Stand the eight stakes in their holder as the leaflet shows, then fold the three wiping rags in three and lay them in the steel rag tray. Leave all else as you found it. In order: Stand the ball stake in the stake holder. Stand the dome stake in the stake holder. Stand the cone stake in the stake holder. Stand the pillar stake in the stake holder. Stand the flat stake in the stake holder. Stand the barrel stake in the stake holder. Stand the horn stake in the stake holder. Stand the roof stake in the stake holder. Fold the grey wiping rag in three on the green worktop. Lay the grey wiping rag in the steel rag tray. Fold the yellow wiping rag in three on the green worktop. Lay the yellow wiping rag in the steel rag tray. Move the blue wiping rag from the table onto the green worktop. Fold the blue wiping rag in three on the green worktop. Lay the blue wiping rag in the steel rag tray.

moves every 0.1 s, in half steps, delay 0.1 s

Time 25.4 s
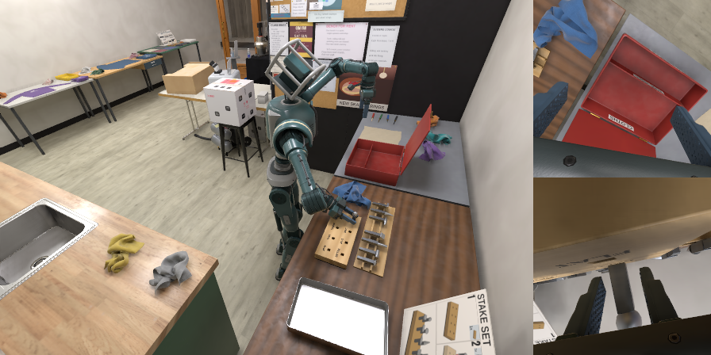C537 R594736466581542459545500589038e534668429 L617644573500600500513500599110e594603643

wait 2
R495498503500500502500
R489494505501500504500
R483492506501502504500
R480494509503502505500
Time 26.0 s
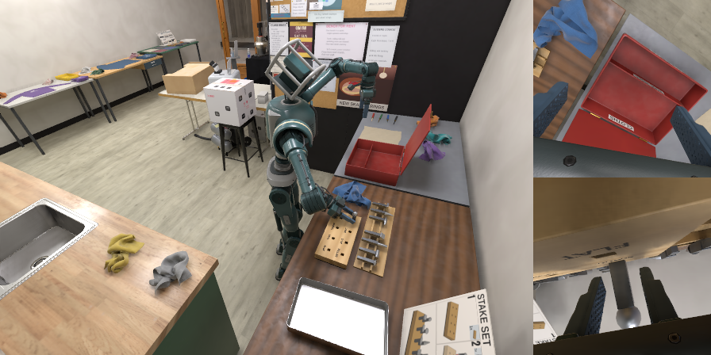C537 R592735467580544459545500589038e533667429 L617644573500600500513500599110e594603643

R476494510504500509500
R473494507507500513500
R472496505510500516500
R472496505511500518500e483470488
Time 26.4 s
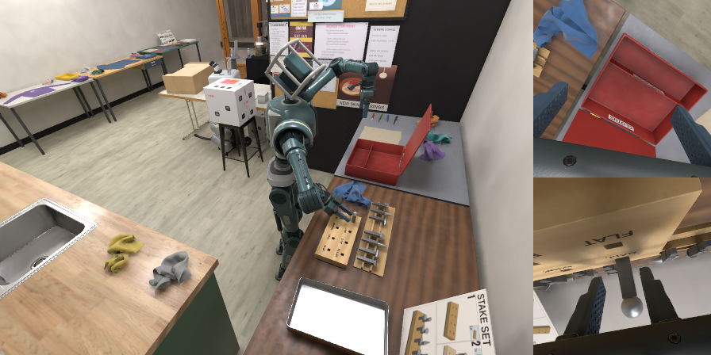C537 R586734468576552461546500589038e531665428 L617644573500600500513500599110e594603643

R472496496512500522500
R476498487512500524500
R480496478512500526500
R487494472515500527500
